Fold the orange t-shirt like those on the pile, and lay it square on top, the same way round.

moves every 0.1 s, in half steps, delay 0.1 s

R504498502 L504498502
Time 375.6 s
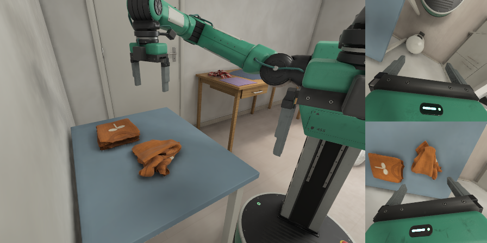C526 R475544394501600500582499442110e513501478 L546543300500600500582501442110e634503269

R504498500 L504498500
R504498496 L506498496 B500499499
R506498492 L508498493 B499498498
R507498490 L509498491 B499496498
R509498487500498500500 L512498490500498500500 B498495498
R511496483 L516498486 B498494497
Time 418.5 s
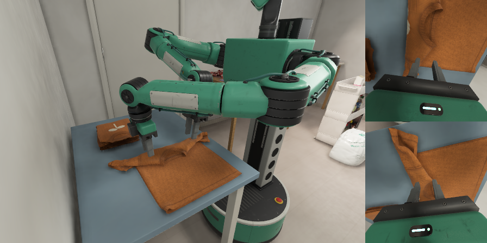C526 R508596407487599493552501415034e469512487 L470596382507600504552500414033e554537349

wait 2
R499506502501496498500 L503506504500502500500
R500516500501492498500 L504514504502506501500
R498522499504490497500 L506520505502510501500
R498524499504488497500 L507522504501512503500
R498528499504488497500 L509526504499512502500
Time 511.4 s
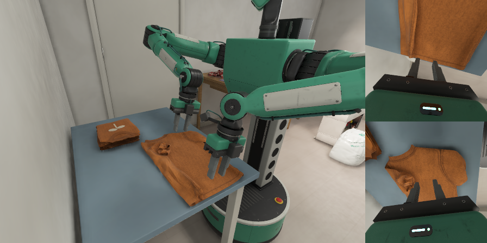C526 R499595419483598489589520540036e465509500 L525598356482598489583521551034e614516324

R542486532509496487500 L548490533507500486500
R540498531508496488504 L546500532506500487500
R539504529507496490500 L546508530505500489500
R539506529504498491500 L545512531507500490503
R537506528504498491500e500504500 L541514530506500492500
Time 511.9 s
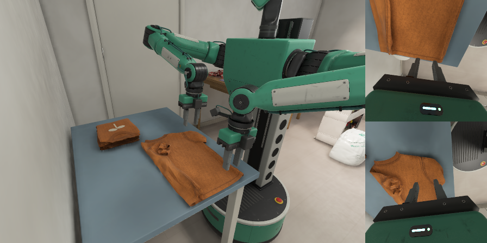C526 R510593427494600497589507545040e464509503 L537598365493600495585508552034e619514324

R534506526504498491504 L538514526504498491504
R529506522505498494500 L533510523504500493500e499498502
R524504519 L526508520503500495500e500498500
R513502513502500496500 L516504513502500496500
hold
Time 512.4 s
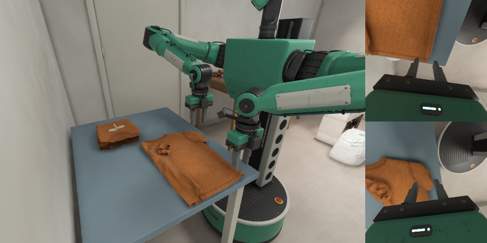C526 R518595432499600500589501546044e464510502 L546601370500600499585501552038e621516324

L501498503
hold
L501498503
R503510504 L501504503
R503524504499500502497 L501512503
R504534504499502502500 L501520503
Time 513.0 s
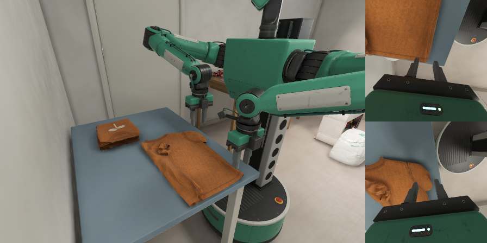C526 R518596432500600500589500546044e464511503 L547602370500600500585500552038e621516324

R506538505 L503522504
R507540508500502500500 L503522504
R505540507500504500497 L502522505500500500497
R504534504 L502518505
R504528504 L503514504
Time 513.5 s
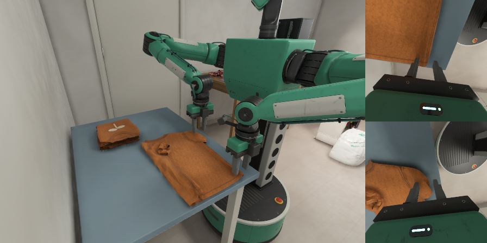C526 R519606433499600500590500544038e463517500 L547608371500600500585500552035e619519323

R503516504 L503508504e502514496
hold
R501498503
L499498502
hold
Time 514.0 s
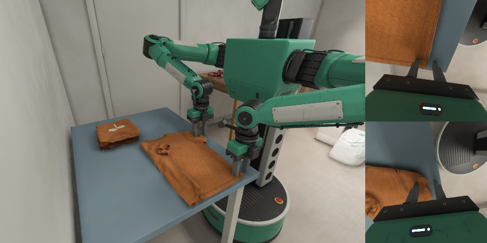C526 R520610434500600500590500544038e463520499 L547611371500600500585500552035e619521323

hold
R501502503498502499495 L502500501500500500497
R499504502 L500502500
R497504501500500500496 L497502501500500500495
R496504500 L497502501
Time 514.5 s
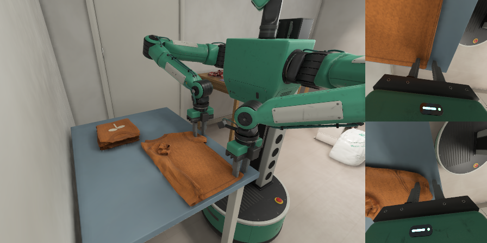C526 R519611434500600500590500543033e463521499 L547611371500600500585500552032e619522323

R496504500500500500495 L497502501499500502496
R496504500 L496504500
R496504500500500500495 L496504498500500500495
R496502500 L496502498
R496502500500500500495 L496502498501500498496
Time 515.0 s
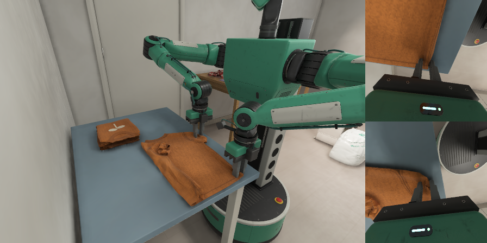C526 R518612433500600500590500543019e463521499 L546612370499600500585501552018e618522323

R494504499 L496502498
R494504499500500500496 L496502498500500500496
R494502499 L496502498
R496502500500500500495 L496502498500500500491
R494504499500500500495 L496502498
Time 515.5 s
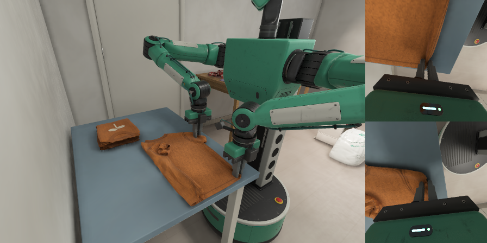C526 R517612432500600500590500543011e463521500 L545612370499600500585500552008e618522323

R494504499 L496502498
hold
R497502501
hold
hold
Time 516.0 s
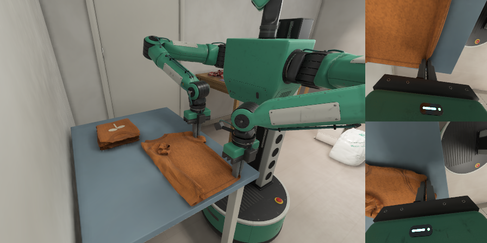C526 R516612432500600500590500543004e463521500 L544612369500600500585500552003e617522323

hold
R497494501 L500498500499500497500
R496486500503498499500 L498492499
R494478499504496497500 L497486501502500496500
R495472497503496495500 L497482501503500495500
R495472497503498495500 L497480501503500495500
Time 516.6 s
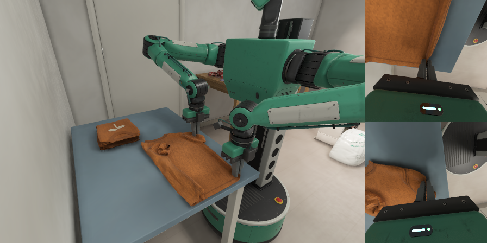C526 R515608431501600501589498545004e463520501 L543610369502600501585498552003e617521323

R490474497503496495500 L496482500503500495500
R485476495503496495500 L495484497504500493500
R479478492504496493500 L489486495504500491500
R475480487505494489500 L486486493505500489500
R470482485506494487500 L482486491505500489500
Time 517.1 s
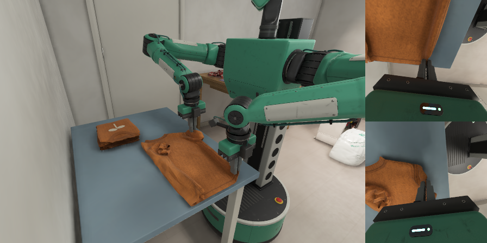C526 R511602429508600505587491548004e462519503 L541606367509600504585490552003e615520323

R469486486506494487500 L482490491508500488500
R469490486505492489500e500508496 L482494491508500488500
R471496486505492489500 L485496490506500487500
R473504487505494489500 L484500492505500489500
R473510487505494489500 L486504493507498490500
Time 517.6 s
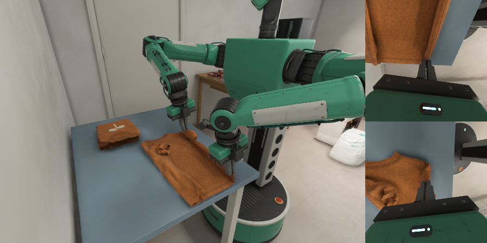C526 R503600424518598512582478553004e462521503 L536604364519597511583478551003e608519324

R473514487505494489500 L486506493507500490500
R477516488504494488500 L487508494505500489500
R478516491504496488500 L489508495505500489500
R481516493504496491500 L490510497504500491500
R486518493504494491500 L495510497504500491500
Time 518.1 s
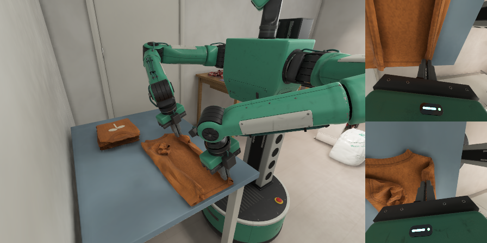C526 R496604421528594517577467555004e462528501 L533607362528594517580467550003e601521325

R492518494502494492500 L496510498504500491500
R492516498502496492500 L496508498504500493500
R496508500 L497504501502500496500e484498505
Re502500492 Le492496503
hold
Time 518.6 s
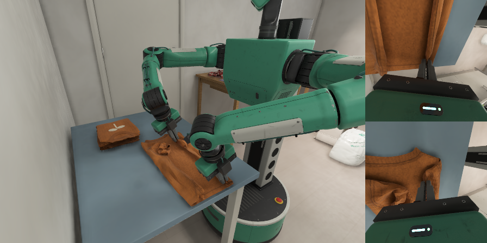C526 R494608419533592521572461557004e462534498 L531609361534592520578461548003e596523326

hold
hold
hold
R492494498 L498494499
R486492493 L493492496
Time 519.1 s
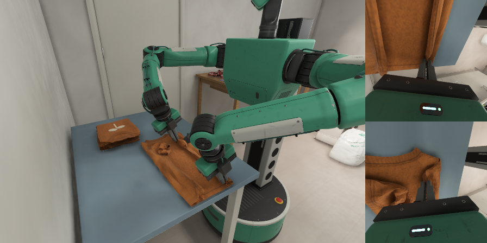C526 R493608419533592521572461557004e463532498 L531609361534592520578461548003e596523326

R483490489500498500500 L489490495
R483492489 L489492495502500501500
R480496490499498497500 L487496494
R481502493499498497500 L489502495501500498500
R483506494499496497500 L489504495
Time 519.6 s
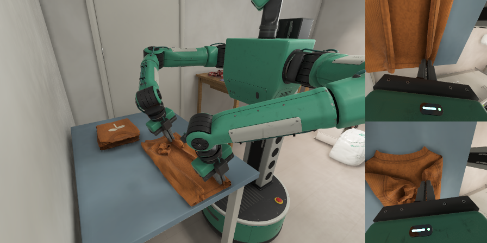C526 R488606416534592521571460558004e463533496 L528608359533592521578461548003e595523327

R486504493 L491504496501500498500
R493502496 L496500500501500498500
hold
R501498503
hold
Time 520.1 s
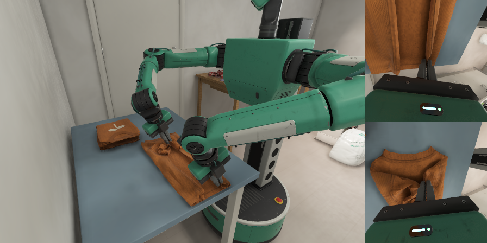C526 R486607414534591521570460559004e464535494 L527609359535591522578459548003e592524327

hold
L505498503500500500510
L508496506500500500517
L508494506
L506492505
L501492503499500502500
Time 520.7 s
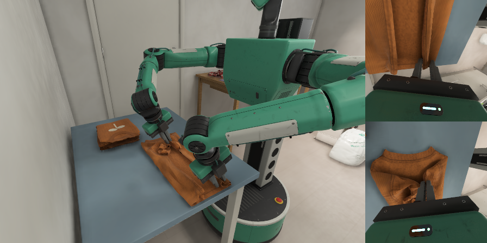C526 R486607414534591521570460559004e464534494 L528608359535591522578459548020e594523327

L494492499496500503500
L486490493495500506500
L480488490493500510504
R506496505498500504500 L479488489495500511500
R512490508496502507500 L476486490495500511497
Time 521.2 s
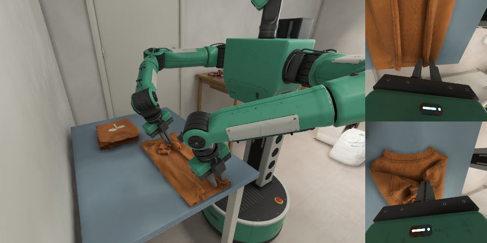C526 R486607414534591521570460559004e464534494 L525606358531593518579464549024e594522327

R518484513494502513500 L470482494493500510500
R523482516491502518500e495466520 L462476501493500510497
R525482517488504519500e495462522 L451470513493500510500e466482514
R526482515487504521500 L442466522492500512497e456476520
R523486516487504521500 L435466532492500512500
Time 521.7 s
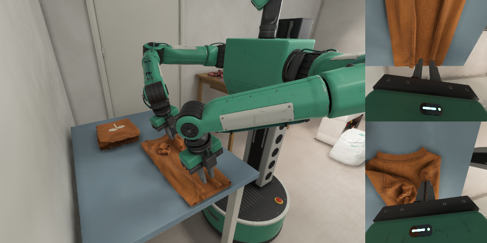C526 R491604417523596514575473560004e462527499 L516601357522597513582474551018e591519329

R521488515487504521500 L434468538495500511497
R522488513487504522500 L437476540495500511500
R524488514486506524500 L444484541495500511500
R524490514486506524500 L452492541494500508500
R521490513487504522500 L457498541495500506500
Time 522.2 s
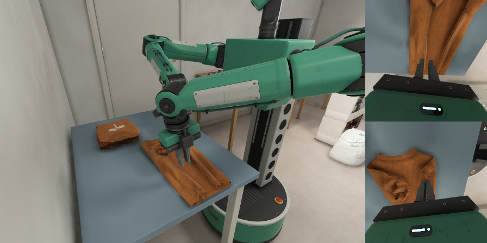C526 R497601421502600502581497558004e462519503 L499594366512599508584486552012e578515335

R518492509487504521500e506472496 L459502542496500507500
R515494510488504519500 L458504544496500507497
R513498506490504515500 L459504546497500505500e453498532
R511498505491502513500 L458506548497500505500e452500534
R508500506492502512500 L458506548497500505500
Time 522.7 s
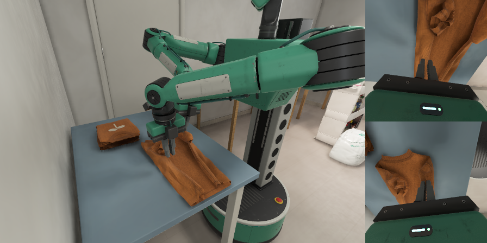C526 R501600423484598490582519554004e464512503 L487595378507600504585492552008e567515342

R506500505493502510500 L462508548497500505500
R507498504493502510500 L464506545497500505500
R507498504493502510500 L467508544497500505500
R505500503493502510500 L469506540497500505503
R505500503496502509500 L470506537498500504503
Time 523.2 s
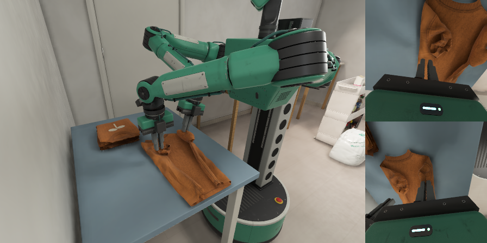C526 R502600424474595484581531551004e465511501 L476598390503600502585497553008e556516350

R505500503496502507500 L473504531498500504496
R504500502497500505500 L479504528498500504500
R504498502498500504500 L489500517
R504498502
L502498501
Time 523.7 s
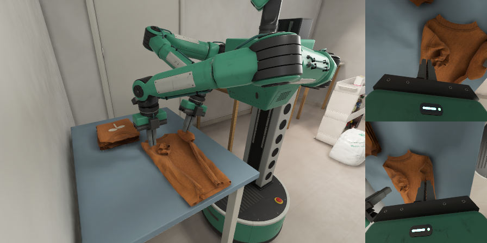C526 R503601425468593481579537549004e465510499 L470599397500600500585500553003e550517356

hold
hold
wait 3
L503498499
R503498499
hold
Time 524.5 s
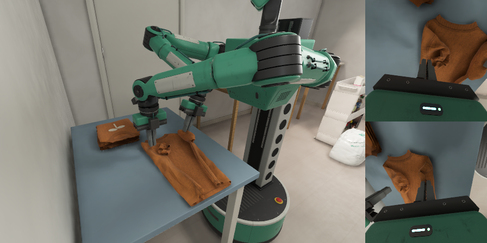C526 R503600425468593481579537549004e465510499 L470599397500600500585500553003e550517356

hold
hold
L504508502
L504516502
L502522501
L502524501
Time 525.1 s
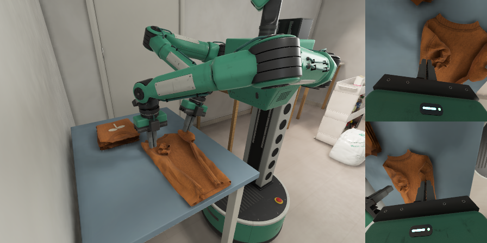C526 R503600424468593481579537549004e465510499 L470602397500600500585500553003e550518356

L503528499
L504528500
L504524500
L502518501
hold
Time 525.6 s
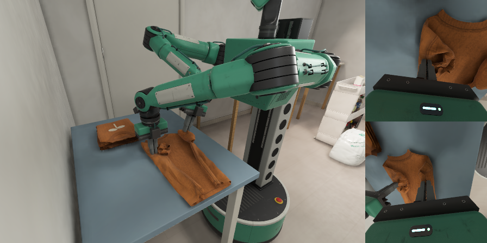C526 R503600424468593481579537549004e465510499 L471609397500600500585500553003e549523356

L502502501
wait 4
L502500501
hold
L502500501
L502500501
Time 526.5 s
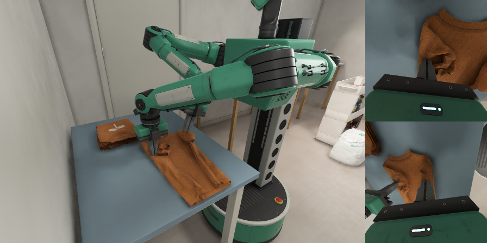C526 R503600424468593481579537549004e465510499 L470610397500600500585500553003e549523356

L502502501499502502508
L505502503
L509500504500500500513
L510500507
L508500506500500500508
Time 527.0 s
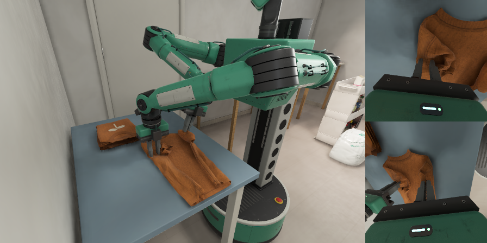C526 R503600424468593481579537549004e465510499 L471610398500600500585500552018e549523356

L508500506
L511500505500500500508
L511500505
L511500505500500500508
L511500505
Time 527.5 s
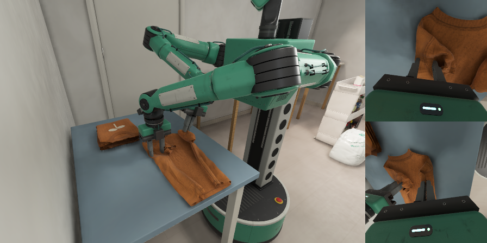C526 R503600424468593481579537549004e465510499 L473611399500600500585500552041e550523355

L509500504500500500508
L508500506
L510500507500500500508
L511500505
L509500504500500500508
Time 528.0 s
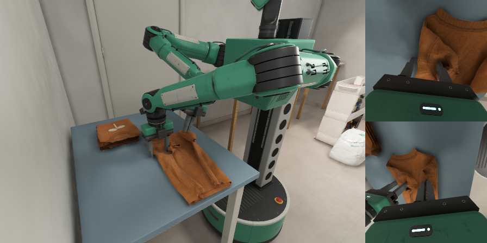C526 R503600424468593481579537549004e465510499 L476611401500600500585500552057e550523355

L509500504
L509500504
hold
hold
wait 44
L502494501
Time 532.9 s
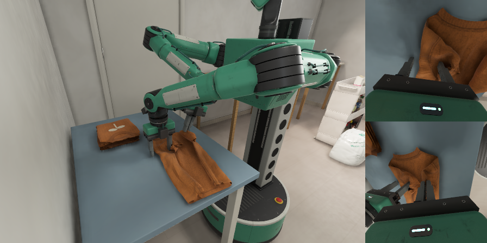C526 R503600424468593481579537549004e465510499 L477611401500600500585500552065e551522354

L504490502
L504488502498498499500
L504490502498498499506
L504492502
L505496503499500502509
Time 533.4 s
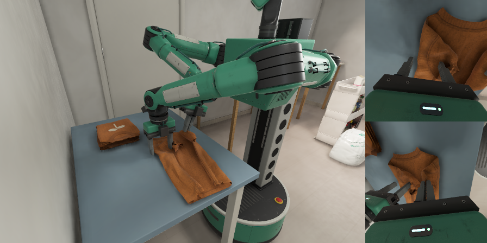C526 R503600424468593481579537549004e465510499 L477609402500600499585500553071e551521354

L508498506
L513498509500500500505
L515498510
L515498510500500500506
L515498510
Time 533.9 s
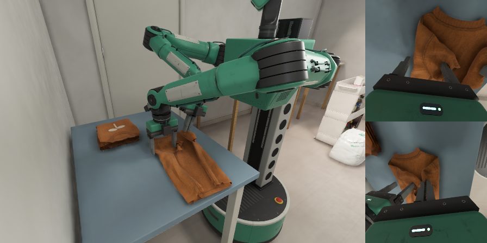C526 R503600424468593481579537549004e465510499 L480609403500600499585500553088e552520354

L515498510500500500506
L515498510
L515498510500500500506
L513498509
L510498507
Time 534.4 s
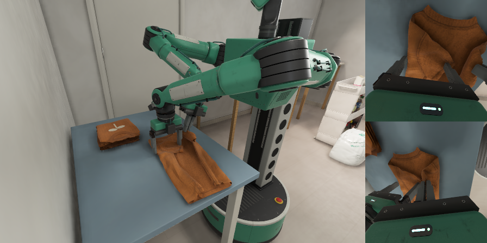C526 R503600424468593481579537549004e465510499 L484609406500600499585500553100e552519353

hold
L504498502
hold
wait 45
L501486498502498501493
L502474496502498501490
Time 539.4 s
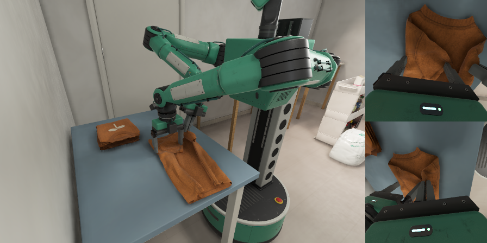C526 R503600424468593481579537549004e465510499 L485609406500600499585500553100e553519353

L500466496500496500500
L501468494500494500494
L503472490500492500500
L505474482500488500494
L507476472500482500500
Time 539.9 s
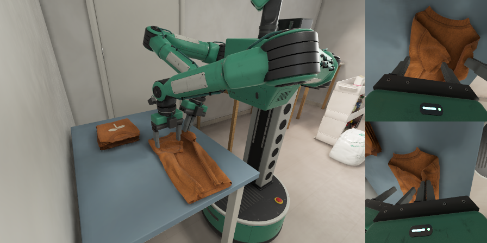C526 R503600424468593481579537549004e465510499 L484602404500600500582500557084e555516351

L512478463500478500494
R500500500501500498500 L514480458500474500500e525488481
R500498500503498495500 L516482454500470500494e527484482
R497498501505498489500 L517484453500468500500
R496498500509498487500 L515486452500468500494
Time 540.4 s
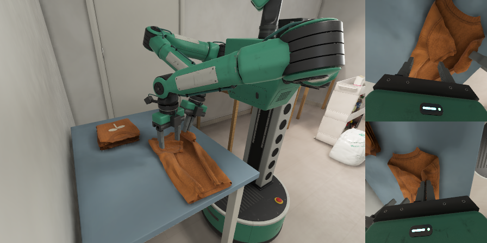C526 R503601424470594482580535550004e465511499 L487596394500600500568500573066e562511346

R494498499511498483500 L515488452500468500500
R492498498513496479500 L516494454500470500497
R492498498513496479500 L518496460498470499500
R492500498512498481500 L517498462498470499497
R492500498511498483500 L517498462500470500500
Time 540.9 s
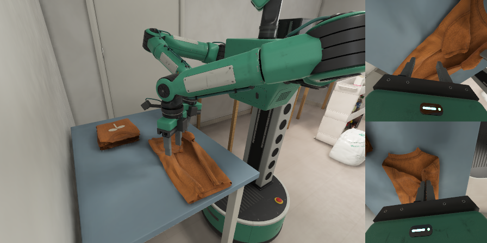C526 R501600424486599491582516554004e463513503 L491594382500600500544500590057e570510341

R491500496511498483500 L518498460501470498497
R491502496512498481500 L519500458499468497500
R491504496512498481500 L519500458499466497497
R489504495512498481500 L519500458499466497500
R489506495512498481500 L519500458499466497500e518498491
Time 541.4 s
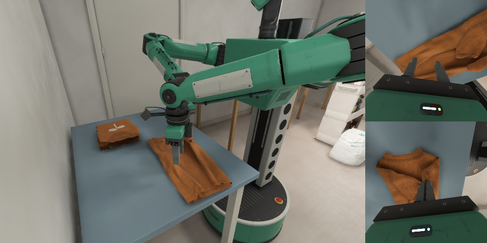C526 R499601422503600502582496557004e462518504 L496594370501600501516499599048e578510336

R490506497511498483500 L520500461499466497500e517496493
R490506497508498484500 L520500461499466497495
R492504498507498486500e501518489 L520500461500468496500
R494506499507498486500e502514487 L517498462502470496497
R494508499509498487500 L517498466501470498500
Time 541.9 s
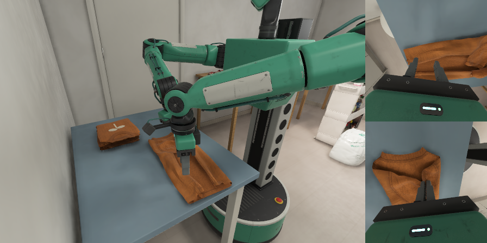C526 R496603421519597511579478557004e462524502 L501595359504600502484499599043e584509334

R495508497509498487500 L516500468499472497497
R495508497506498487500 L515500470499474497500
R494510499505500489500 L513500473499476497497
R495508502507500490500 L512498477499478497500
R497506501506500492500 L510498480499482497500
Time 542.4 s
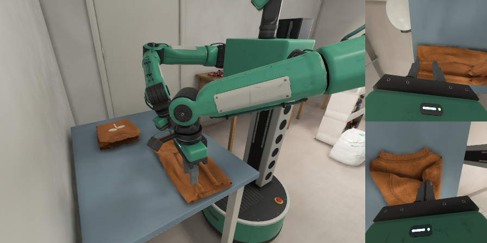C526 R494605420531593519575464556004e462529499 L504595350505600504460499592034e589510331

L507498490500490500500
hold
L501498503
hold
hold
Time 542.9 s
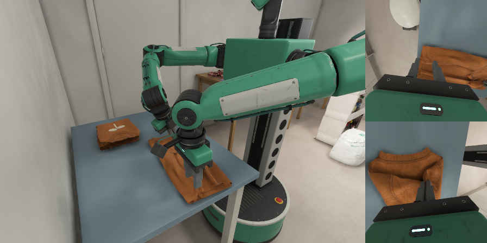C526 R494606419534592521573460555004e463531498 L506595347506600504452499588034e590510331

hold
hold
L499496502
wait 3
R498500499500500500507
R495502497500500500517 L501498503
